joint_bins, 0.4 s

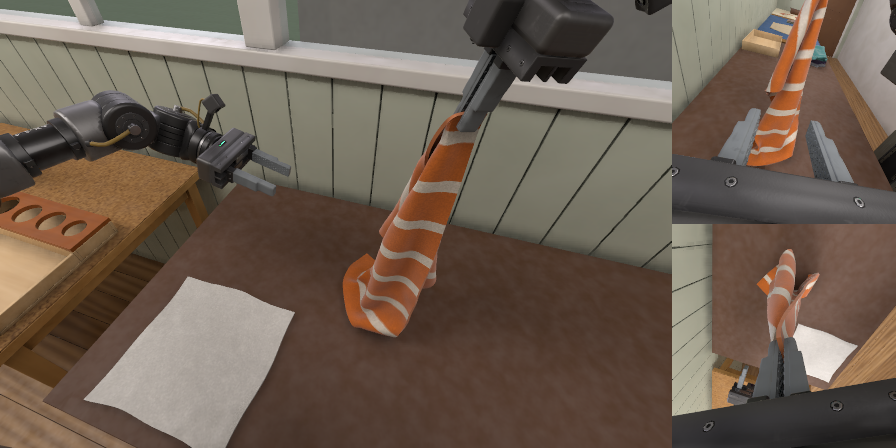R joints 146 18 -108 102 -64 45 72, 463 -81 469, 14 19 -97, -93 -33 -19, 3. L joints 85 50 -88 86 -34 60 -123, 552 182 288, -19 -95 -25, -98 19 0, 49. Torso joints 730. Base. Head 9 46. Camera 130 12 627, 69 10 -72, 15 -99 0

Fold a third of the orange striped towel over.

131 126 124 125 130 137 87 11 128 116 135 121 131 128 137 114 128 128 128 128 128 128
